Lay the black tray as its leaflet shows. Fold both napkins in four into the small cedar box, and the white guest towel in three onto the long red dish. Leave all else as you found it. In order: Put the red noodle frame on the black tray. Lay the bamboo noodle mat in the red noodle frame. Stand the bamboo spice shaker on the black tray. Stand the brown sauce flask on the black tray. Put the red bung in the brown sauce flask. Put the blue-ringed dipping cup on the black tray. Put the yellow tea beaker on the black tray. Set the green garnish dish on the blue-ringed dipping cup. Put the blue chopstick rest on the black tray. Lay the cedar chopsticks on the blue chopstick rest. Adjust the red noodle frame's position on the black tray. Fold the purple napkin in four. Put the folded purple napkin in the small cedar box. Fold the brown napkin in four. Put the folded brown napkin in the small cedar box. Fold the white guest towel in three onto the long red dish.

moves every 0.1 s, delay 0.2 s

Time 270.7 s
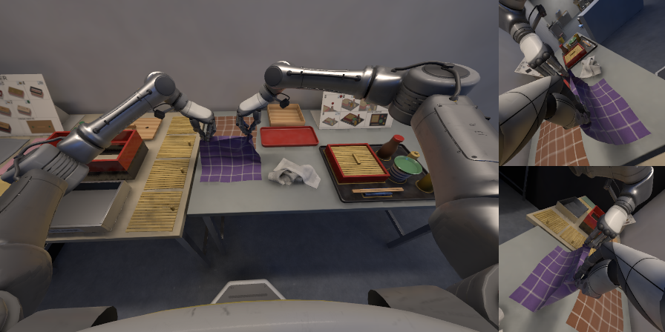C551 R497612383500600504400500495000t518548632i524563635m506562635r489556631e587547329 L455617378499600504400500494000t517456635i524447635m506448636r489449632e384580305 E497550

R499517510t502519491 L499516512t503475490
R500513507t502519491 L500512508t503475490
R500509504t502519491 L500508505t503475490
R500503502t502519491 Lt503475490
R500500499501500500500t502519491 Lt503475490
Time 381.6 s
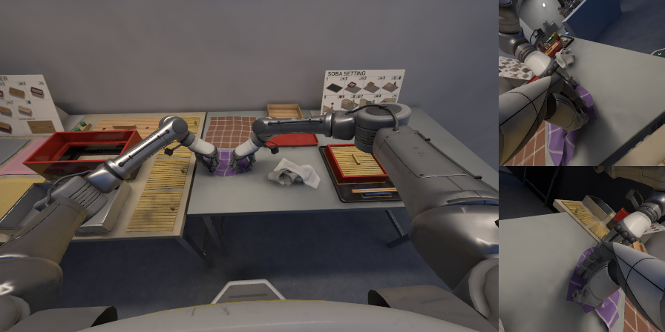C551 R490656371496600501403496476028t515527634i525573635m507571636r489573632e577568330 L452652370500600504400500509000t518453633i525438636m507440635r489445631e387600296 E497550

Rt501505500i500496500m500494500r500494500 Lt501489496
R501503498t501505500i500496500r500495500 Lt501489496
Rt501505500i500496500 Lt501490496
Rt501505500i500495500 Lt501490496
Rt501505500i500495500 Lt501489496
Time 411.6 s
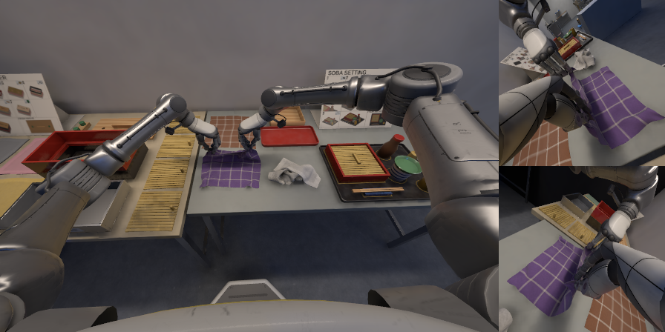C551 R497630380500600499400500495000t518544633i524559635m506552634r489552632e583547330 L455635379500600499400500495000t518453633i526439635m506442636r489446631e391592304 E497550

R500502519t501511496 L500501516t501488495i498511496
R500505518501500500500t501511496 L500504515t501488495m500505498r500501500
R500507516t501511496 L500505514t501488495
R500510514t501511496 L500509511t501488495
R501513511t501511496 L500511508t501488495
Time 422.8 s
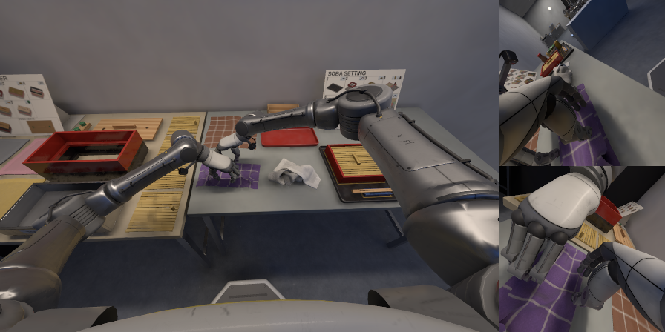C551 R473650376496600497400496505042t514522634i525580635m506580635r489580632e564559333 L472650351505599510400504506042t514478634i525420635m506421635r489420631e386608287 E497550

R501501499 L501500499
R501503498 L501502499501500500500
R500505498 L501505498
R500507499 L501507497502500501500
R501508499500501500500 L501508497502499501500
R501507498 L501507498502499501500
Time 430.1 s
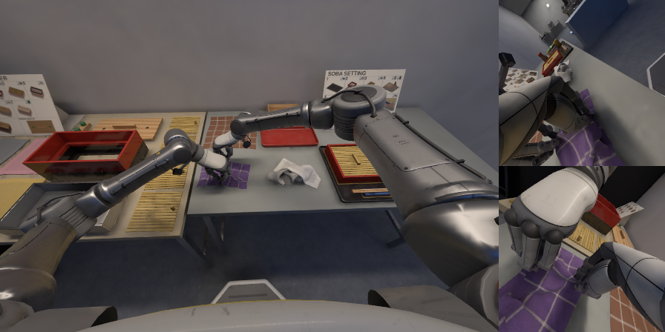C551 R469647376496600497400496505000t517543634i525558636m507558635r489552632e561560334 L468647351503599514400502505001t517459634i525442635m506442635r489447632e382606285 E497550

Rt501515495 Lt500494498
Rt501515495 Lt500494498
Rt501515495 Lt500493498
R501497498t501515494i498490496 L501497499t501493498
R501494499t501515494m500494497 L501494499t501493498
R502490499t501516494e498493501 L502490499t501493498
R503487498501499499500t501516494e499489501 L503487499t501493498
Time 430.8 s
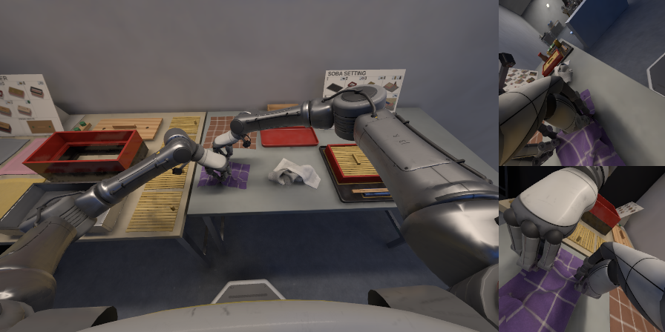C551 R469647376496600497400496505000t517543634i526558636m506559636r489551632e561559334 L468647351503599514400502505000t517459634i525442635m506442635r489447632e382606285 E497550

R503484498t501516494 L503485499t501493498i499504498
R503483498t501516494 L503484499t501493498
R503483499501500499500t501516494 L503483500500499500500t500493498
R503482499501499499500t501516494 L503482500t500493498i500504499r500501500
R502482499t501516494 L503482499t500493498
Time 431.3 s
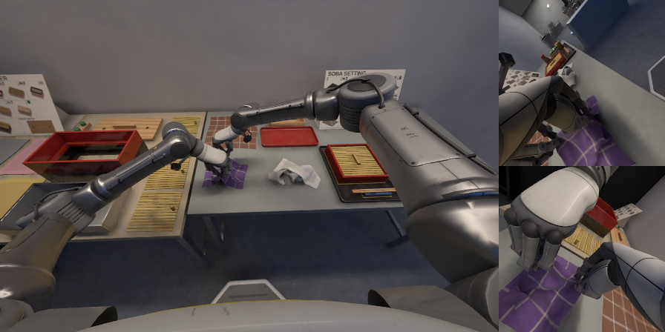C551 R470640376497600498400497505000t517543634i526558636m506558635r489551632e563553334 L469640351503599514400502505000t517458634i524441635m506442635r489447632e381604287 E497550

R502482498501499500500t501516494 L503483499t500493498
R503482499502499499500t501516494 L503483500501499501500t500493498
R502482500502498499500t501516494 L504483500501498501500t500493498
R501483499502498499500t501516494e500491499 L504483500500498500500t500493498
R501483500502498500500t501516494e498490500 L503482500500498500500t500493498
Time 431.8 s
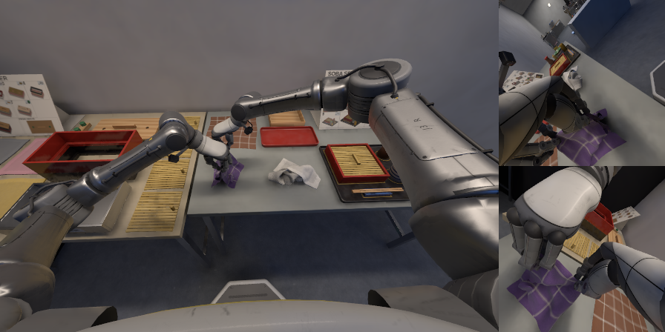C551 R471631376498600500400498503000t517543634i526558636m506558635r489551632e565546334 L470631351502599514400502503000t517458634i525441635m506442635r489448632e381600290 E497550

R501482500502498500500t501516494e499492500 L503482500501498500500t500493498
R502483500502498499500t501516494 L503483500501498500500t500493498
R501483500502498499500t501516494 L503484501500498500500t500493498
R501485499502498500500t501516494 L503485500500498500500t500493498
R501488499t501516494 L502488500t500493498
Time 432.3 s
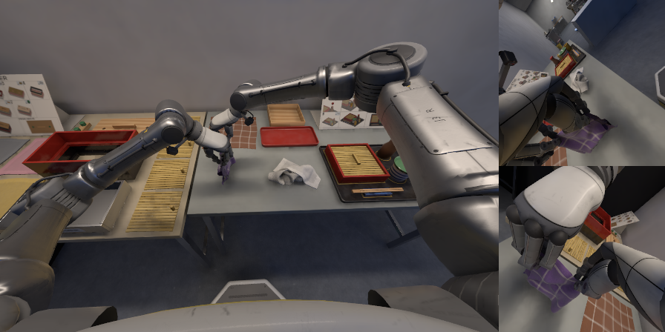C551 R471622377499600504400500499000t517543634i526558636m506558635r489551632e566540333 L471622352502599516400502499000t517458634i525441635m506442635r489448632e381596293 E497550

R501491500501499500500t501516494 L501491500501499500500t500493498
R501494499t501516494 L501495499t500493498
Rt501516494 Lt500493498
R501499499t501516494 L501499499t500493498
Rt501516494 Lt500493498
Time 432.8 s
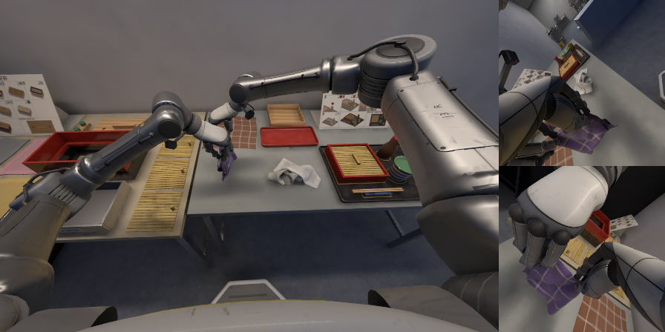C551 R471616377500600507400500496000t517543634i526558636m506558635r489551632e567537333 L472616352501599516400502497000t517458634i525441635m506442635r489448632e381594295 E497550

Rt501516494 Lt500493498
Rt501516494 Lt500493498
Rt501516494 Lt500493498
Rt501516494 Lt500493498
Rt501516494 Lt500493498
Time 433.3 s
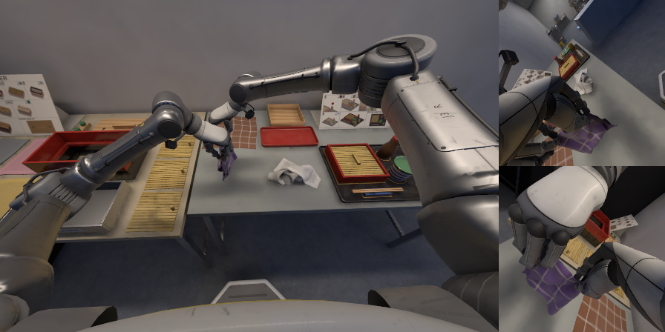C551 R471616377500600506400500497000t517543634i526558636m506558635r489551632e567537333 L472616352501599516400502497000t517458634i525441635m506442635r489447632e381594295 E497550

Rt501516494 Lt500493498
Rt501516494 Lt501493498 B504498500
Rt501516494 Lt501493498 B511494500
Rt501516494 Lt501493498 B518490500
Rt501516494 Lt501493498 B526486500
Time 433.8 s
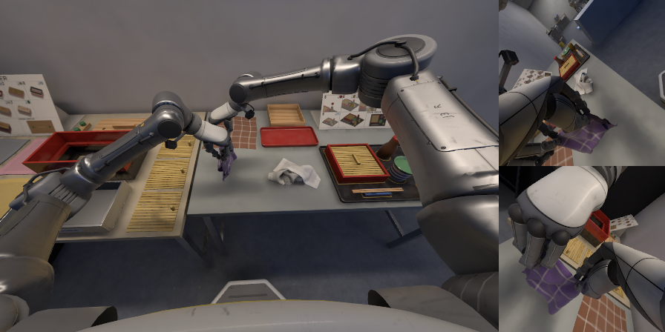C551 R471616378500600507400500497000t517543634i526558636m506558635r489551632e567537334 L472616353501599516400502497000t517458634i525441635m506442635r489447632e382594296 E497550

Rt501516494 Lt501493498 B533482499
Rt501516494 Lt501493498 B538479499
Rt501516494 Lt501493498 B542477500
Rt501516494 Lt501493498 B546475500
Rt501516494 Lt501493498 B548473499
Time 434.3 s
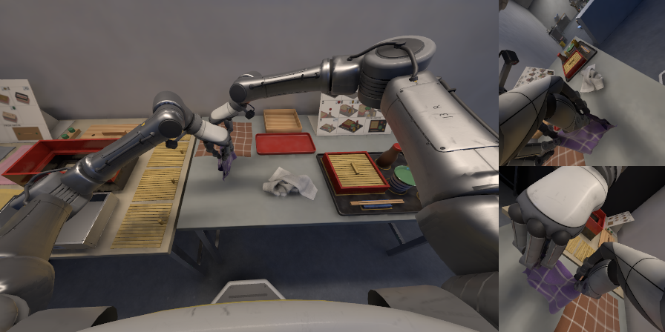C551 R471617378500600506400500497000t517543634i526558636m506558635r489551632e567538333 L472617353501599516400502497000t517458634i525441635m506442635r489447632e382594295 E497550

Rt501516494 Lt501493498 B548473499
Rt501516494 Lt501493498 B548474499
Rt501516494 Lt501493498 B545476499
Rt501516494 Lt501493498 B541478500
Rt501516494 Lt501493498 B535481500
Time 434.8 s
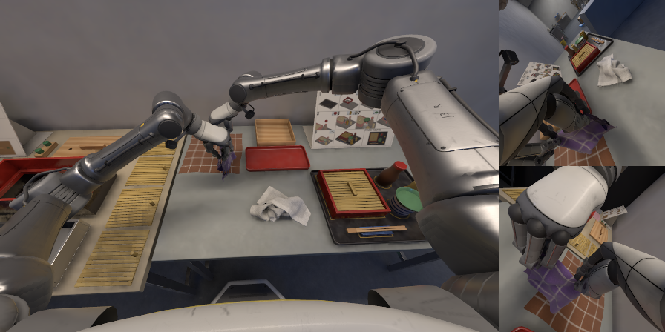C551 R471616377500600506400500497000t517543634i526558636m506558635r489551632e566537333 L472617352501599516400502497000t517458634i525441635m506442635r489447632e381594295 E497550

Rt501516494 Lt501493498 B529484500
Rt501516494 Lt501493498 B523487499
Rt501516494 Lt501493498 B515491499
Rt501516494 Lt501493498 B507496500
Rt501516494 Lt501493498
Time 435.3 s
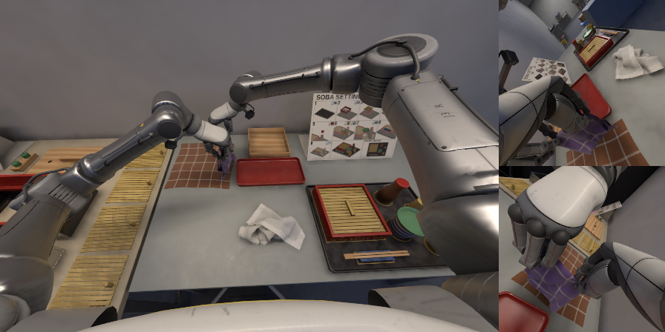C551 R471616377499600506400500497000t517543634i526558636m506558635r489551632e567537332 L472616352501599516400502497000t517458634i525441635m506442635r489447632e381594294 E497550

Rt501516494 Lt501493498
R499499498t501516494 Lt501493498
Rt501516494 Lt501493498
Rt501516494 Lt501493498
Rt501516494 Lt500493498
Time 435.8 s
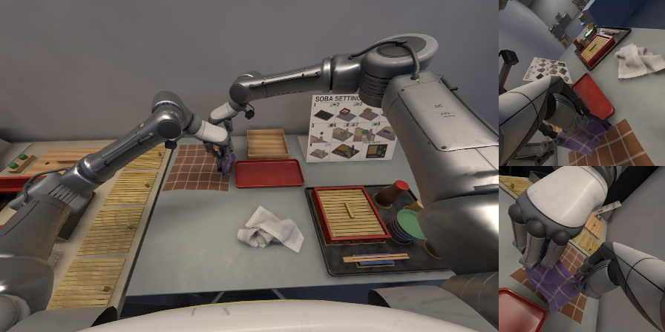C551 R471616377500600507400500496000t517543634i526558636m506558635r489551632e567537334 L472616352501599516400502497000t517458634i525441635m506442635r489447632e381594295 E497550

Rt501516494 Lt500493498
Rt501516494 Lt501493498
Rt501516494 Lt501493498
Rt501516494 Lt501493498
Rt501516494 Lt501493498
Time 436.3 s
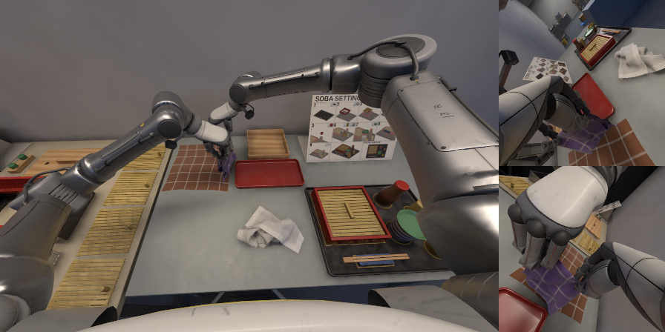C551 R471616377500600506400500497000t517543634i526558636m506558635r489551632e567537333 L472616352501599516400502497000t517458634i525441635m506442635r489447632e381594295 E497550

Rt501516494 Lt501493498
Rt501516494 Lt501493498
Rt501516494 Lt501493498
R501499500t501516494 L501499500t501493498
R502499503501500500500t501516494 L502499504t501493498
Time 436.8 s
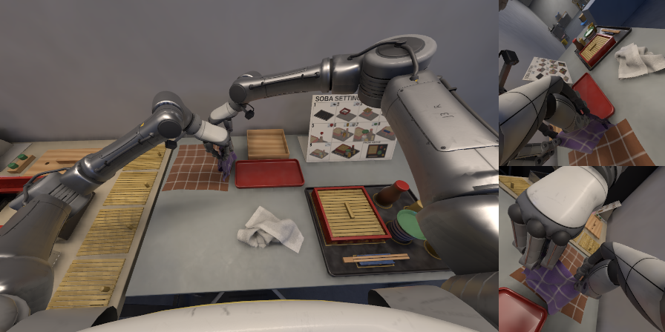C551 R471616377500600506400500497000t517543634i526558636m506558635r489551632e567537333 L472616352501599516400502497000t517458634i525441635m506442635r489447632e381594295 E497550

R503499507t501516494 L503499508t501493498
R504499510502500499500t501516494 L504499511t501493498
R504499513503500499500t501516494 L505499513500500499500t501493498
R504499515504500499500t501516494 L505499515t501493498
R505499515504500499500t501516494 L505499517t501493498
